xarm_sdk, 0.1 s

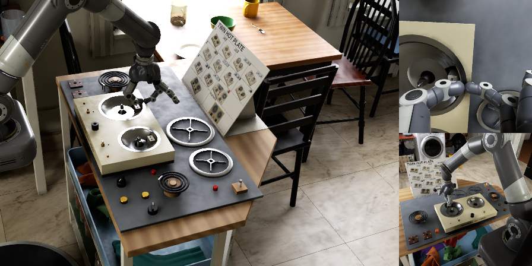R 599 140 937, 0 0 -100, 100 -7 0, 0, tips 0 -14 158, 30 117 164, 0 9 160, -30 118 162. Base. Camera -41 -1405 2050, 40 70 -59, 89 -45 8
arm.set_servo_cartesian([598.9, 140.4, 936.7, -179.9, 0.0, 86.0])
arm.set_gripper_position(0)
arm.move_thumb(0.0, -14.2, 157.6)
arm.move_index(30.3, 116.8, 163.9)
arm.move_middle(0.0, 8.6, 159.8)
arm.move_ring(-30.3, 117.8, 162.2)
base.move(0.0, 0.0, 0.0)

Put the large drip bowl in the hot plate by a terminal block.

arm.set_servo_cartesian([599.0, 140.4, 936.6, -179.9, 0.0, 86.0])
arm.move_thumb(0.0, -14.2, 158.6)
arm.move_index(30.3, 117.7, 163.9)
arm.move_middle(0.0, 7.6, 159.8)
arm.move_ring(-30.3, 117.9, 162.1)
